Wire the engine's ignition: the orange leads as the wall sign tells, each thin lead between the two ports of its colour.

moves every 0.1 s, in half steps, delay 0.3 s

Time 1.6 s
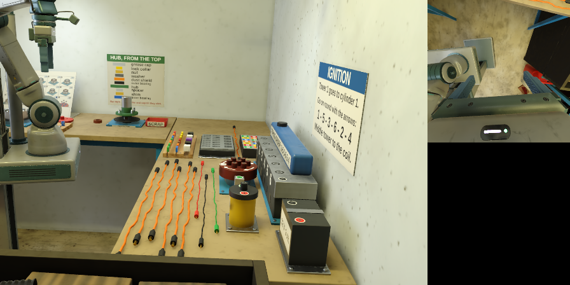C515 R372529563500600500526499403110e302490614

hold
B504500498
B514500493
B527500485
B540499477
B551499471
B558498468
R502500500 B562498467
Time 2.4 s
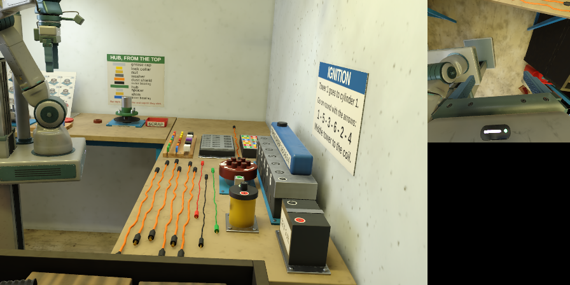C515 R379529564500600500522499402110e311490617

B563498466
B560498469
B554498472
B545499477
B534499483
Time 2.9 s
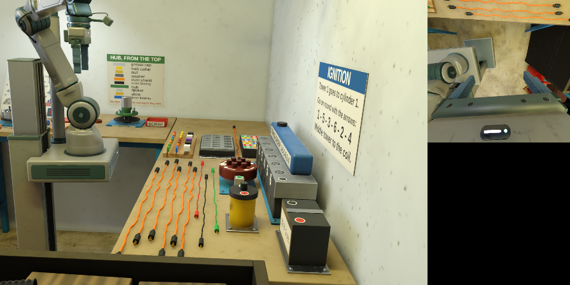C515 R401529564500600500511499401110e336490624

R498500500 B521500489
B509500496
B501500503
B499500508
B499500514
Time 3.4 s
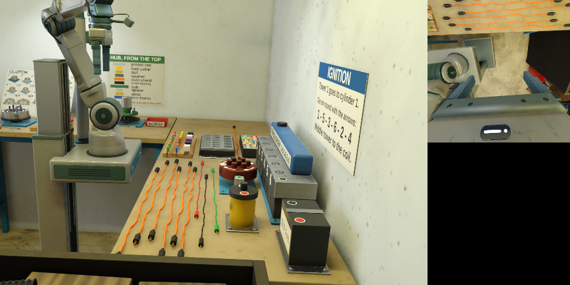C515 R415529563500600500504500400110e357490628

B500500520
B500500525
B500500530
R502500500 B500500535
B501500540
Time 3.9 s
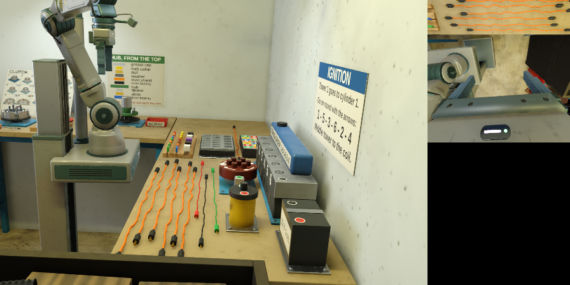C515 R418529565500600500510500400110e357490627

B500500545
B500500549
B500500554
B500500558
R502500502 B500500562
